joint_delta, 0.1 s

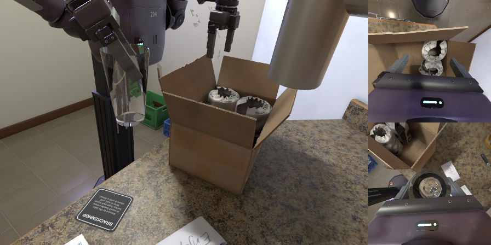R joints 4 120 15 97 -70 49 -111, 473 -383 1275, 33 39 -86, 77 -64 0, 86. L joints 163 2 -141 102 -28 64 -168, 442 25 1231, 0 0 -100, 0 100 0, 110. Torso joints 783. Camera 790 -669 1414, -47 71 -52, 80 59 8

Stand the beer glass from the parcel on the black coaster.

R554450410518499458453494 L501500500500500500500500
